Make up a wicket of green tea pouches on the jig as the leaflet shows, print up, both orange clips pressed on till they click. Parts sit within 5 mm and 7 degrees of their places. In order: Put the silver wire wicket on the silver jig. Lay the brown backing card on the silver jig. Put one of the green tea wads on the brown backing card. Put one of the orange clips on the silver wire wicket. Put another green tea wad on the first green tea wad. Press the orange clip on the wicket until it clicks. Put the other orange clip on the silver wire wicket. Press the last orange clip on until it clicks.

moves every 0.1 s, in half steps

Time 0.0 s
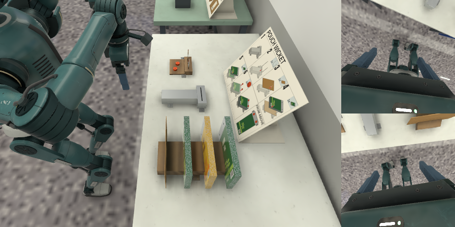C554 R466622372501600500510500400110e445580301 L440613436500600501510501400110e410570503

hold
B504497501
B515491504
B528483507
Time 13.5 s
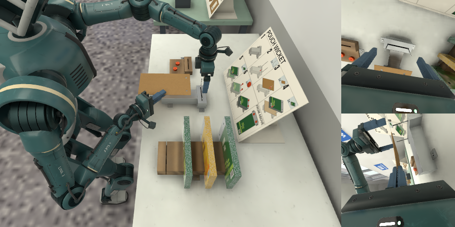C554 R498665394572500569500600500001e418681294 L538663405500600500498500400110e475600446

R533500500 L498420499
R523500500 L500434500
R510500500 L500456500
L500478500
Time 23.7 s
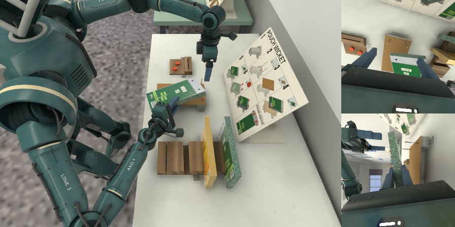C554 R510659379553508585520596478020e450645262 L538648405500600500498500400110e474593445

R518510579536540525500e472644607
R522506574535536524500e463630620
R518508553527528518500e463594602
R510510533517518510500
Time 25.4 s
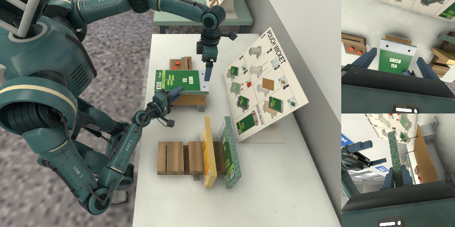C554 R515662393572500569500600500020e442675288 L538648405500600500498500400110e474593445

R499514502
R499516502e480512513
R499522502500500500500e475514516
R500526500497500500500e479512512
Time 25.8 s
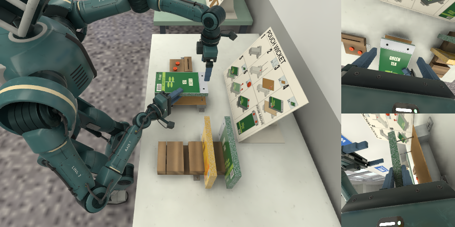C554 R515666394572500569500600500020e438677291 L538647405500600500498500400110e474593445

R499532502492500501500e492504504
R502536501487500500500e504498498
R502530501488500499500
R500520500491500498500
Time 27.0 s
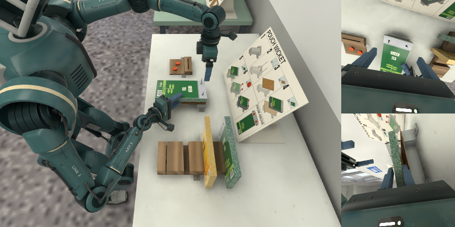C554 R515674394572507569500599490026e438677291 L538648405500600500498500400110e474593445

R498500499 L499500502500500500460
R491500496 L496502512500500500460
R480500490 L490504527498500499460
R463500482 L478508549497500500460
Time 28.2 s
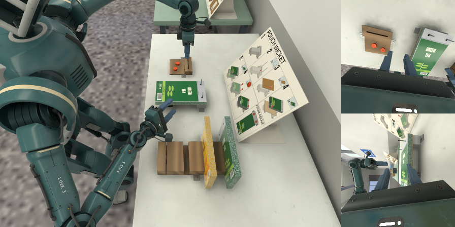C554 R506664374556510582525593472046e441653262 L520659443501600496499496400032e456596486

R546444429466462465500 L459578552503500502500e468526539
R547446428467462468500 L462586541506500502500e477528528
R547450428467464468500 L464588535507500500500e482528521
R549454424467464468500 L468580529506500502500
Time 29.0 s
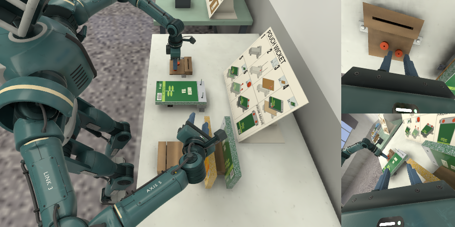C554 R528645342517537591582546466046e453622255 L508687456499600500498500400032e449607494

R566496425464464468500 L501510498
R571504426464462468500
R574510425466462469500
R570512430467466470500
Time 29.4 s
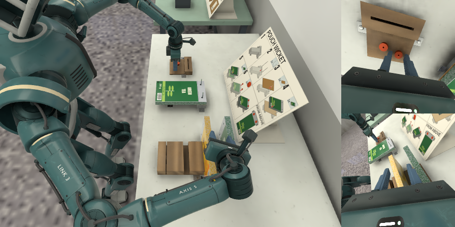C554 R544645325505557582597517482046e468621264 L508688456499600500498500400032e449607494

R561512438469470472500
R544512458477476478500
R525510476485486486500
R512506491492494494500
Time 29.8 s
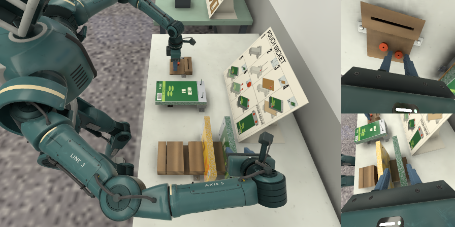C554 R553647315502570572600500498046e478618274 L508688456499600500498500400032e449607494

hold
hold
hold
R500502500
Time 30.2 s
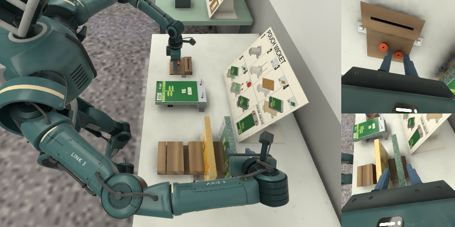C554 R554647315502571571600499498046e478617275 L508688456499600500498500400032e449607494

hold
R500502500
R500502500
R500502500
hold
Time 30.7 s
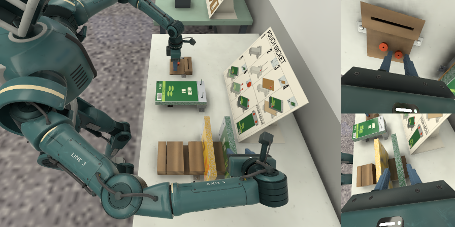C554 R554648315502571571600499498046e478618275 L508688456499600500498500400032e449607494

hold
R501508506 L500502500
R501516516 L500504500
R501530528 L500506500
R501540536 L500506500
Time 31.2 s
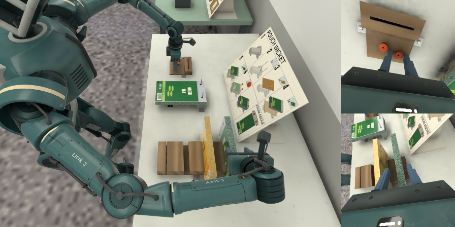C554 R554651318502571571600499498046e478619275 L508689456499600500498500400032e449608494

R502544541 L500506500
R500544540 L501506498
R499534532 L501508498
R501522518500500500463 L498506499500500500477
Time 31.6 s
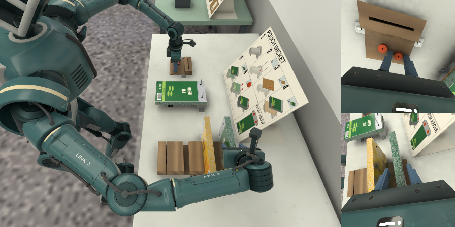C554 R554660326502571571600499498046e479623277 L509690456499600500498500400032e450608494

R501508508
R500502503 L500502500
hold
hold
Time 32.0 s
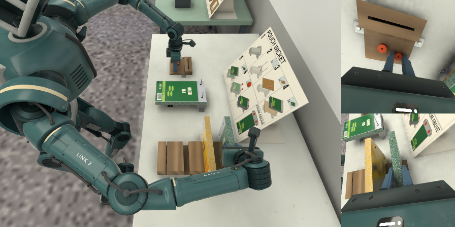C554 R554661327502571571600499499020e479624277 L508691456499600500498500400021e450608494

hold
L500498500
R500490500 L500486500
R500476500 L504468495
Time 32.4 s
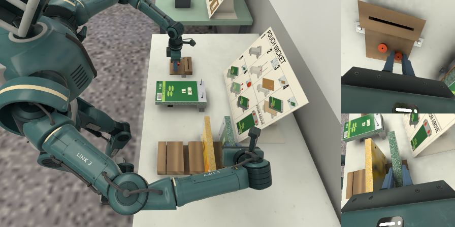C554 R554660327502571571600499498020e479624277 L508689456499600500498500400021e450608494

R500450500 L515452474
R500428503502500501500 L530442447e531468468
R502410511500504507500 L540438430
R499402524499508512500 L544438425
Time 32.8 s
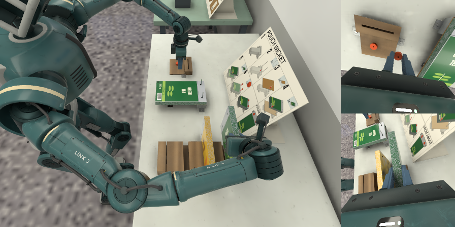C554 R554644329501571570600503496020e480618278 L515676444499600501498501400021e455603488

R491398538500512517500 L543442422
R480402550502516524500 L544442421
R458420559510522530500 L544442421
R438446566519526534500 L543442422e537474428
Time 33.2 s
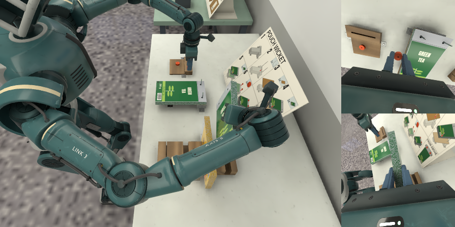C554 R548626340498568573596522483020e481611279 L525664427499600501499501400021e465599474

R426476565528530536500 L544442421
R420504563531532536500 L543442422
R420526560535534534500 L542446427
R421536558536534532500 L538450433498500499500
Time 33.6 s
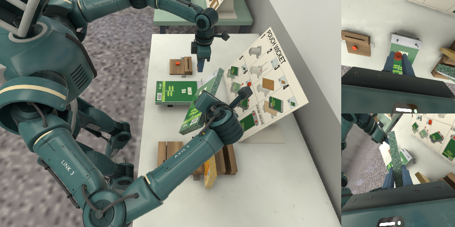C554 R531627354502549587581550470020e471618266 L535652411499600500499500400021e473595456

R425542556536534532500 L528464449
R429546554534534531500 L518478469
R435550556536534529500 L510490487
R440550557536536529500e464514481
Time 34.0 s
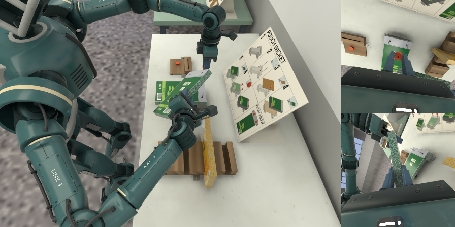C554 R516637366517527595559574469020e458624258 L538647405500600500499500400021e475594445

R448552556533538530500e483508492
R455552554533538530500e495524504
R462552554531538528500
R469554554528540529500e495600534
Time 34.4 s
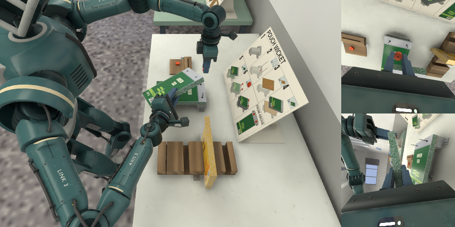C554 R507648378541510591532591475020e456630258 L538647405500600500499500400021e475594445

R478550556531540528500e479636552
R486548555532538527500e456656575
R496542552531538526500e435656594
R500540547528536523500e418642606
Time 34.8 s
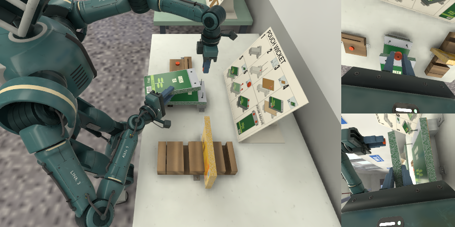C554 R505658390564502577507599492020e448661273 L538647405500600500499500400021e475594445

R502530534522528517500e422602591
R503522520514518511500e438562566
R501510508506508505500e465528534
Re486510512
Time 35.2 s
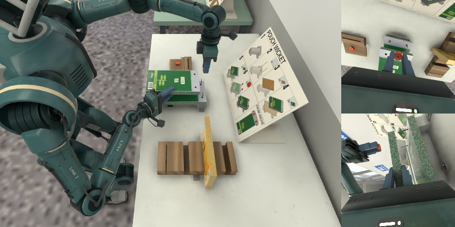C554 R505662394572500569500600500020e435676288 L538647405500600500499500400021e475594445

hold
hold
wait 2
R500496500
R499496502
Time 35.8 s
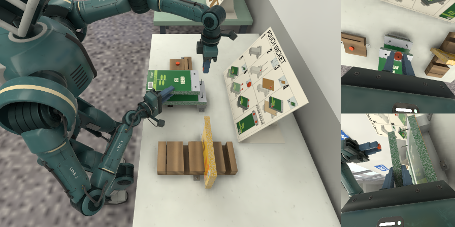C554 R505662394572500569500600500020e435676288 L538647405500600500499500400021e475594445

hold
hold
hold
R508498499
R518498499
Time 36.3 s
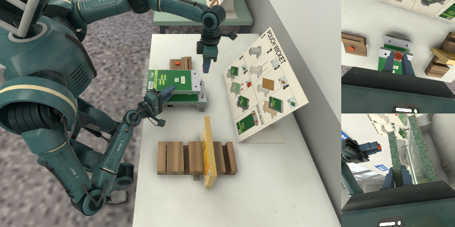C554 R506662394572500569500600500020e436676288 L538647405500600500499500400021e475594445

R530498497
R535500496
R534500498
R526500499
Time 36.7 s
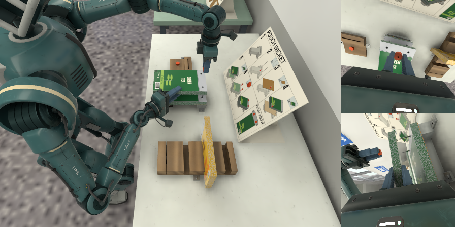C554 R513662393572500569500600500020e440675288 L538647405500600500499500400021e475594445

R513502500
R503510500
R500514500
R500514500e481512508
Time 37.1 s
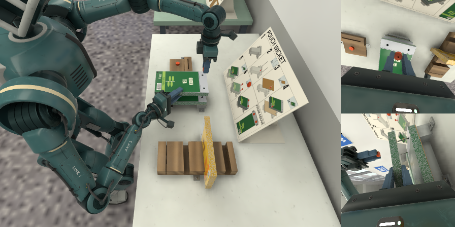C554 R514664393572500569500600500020e440676289 L538647405500600500499500400021e475594445

R500520500496500499500e486508505
R500526500490500500500e498500499
R500522500487500500500
R500512503487500500500
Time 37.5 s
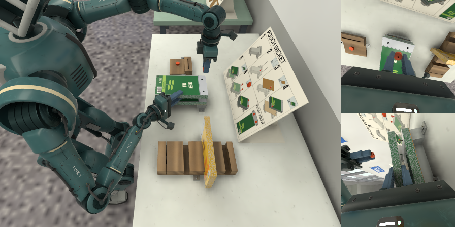C554 R515669394572506569500600492020e439676289 L538647405500600500499500400021e475594445

hold
R500500500
hold
hold
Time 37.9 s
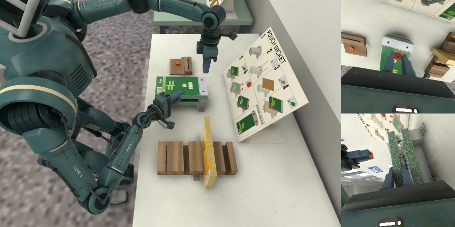C554 R515669394572507569500599490020e441675289 L538647405500600500499500400021e475594445

R500498500500500500510
R500498500500500500506
hold
hold
R497500500
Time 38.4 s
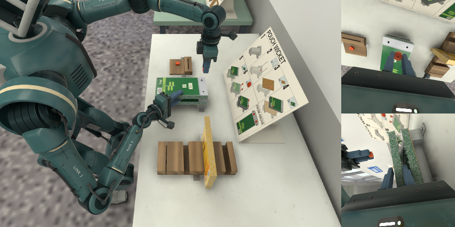C554 R515669394572507569500599490026e441675289 L538647405500600500499500400021e475594445

R491500496
R480500490
R464500481 L501508496
R449498474 L501520488
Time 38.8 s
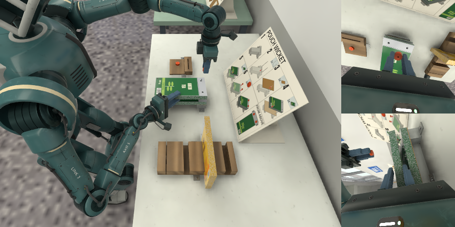C554 R510669392572507569500599490026e437675286 L538648405500600500499500400021e475594445

R442500471e451494466 L502538477
R444498471500500500524e452488464 L504552468
R459492462e460482460 L506560465
R474484451 L507558468
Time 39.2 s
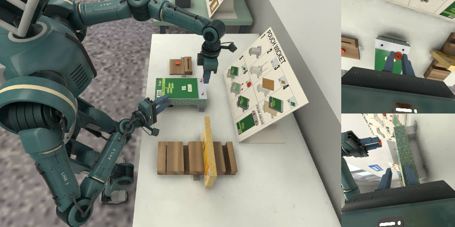C554 R499668384572507569500599490040e427672279 L539658399500600500499500400021e476600440

R491480448 L504544475
R502478451 L502526484
R504484465 L502512491
R503490480
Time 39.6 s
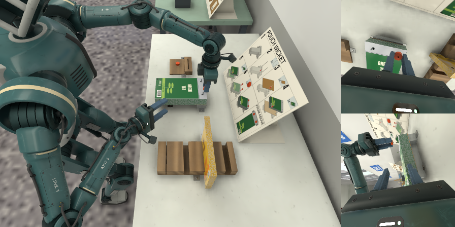C554 R498664374572507569500599490050e425666269 L540665395500600500499500400021e477604435

R503494490 L500500500
hold
hold
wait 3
R500502500
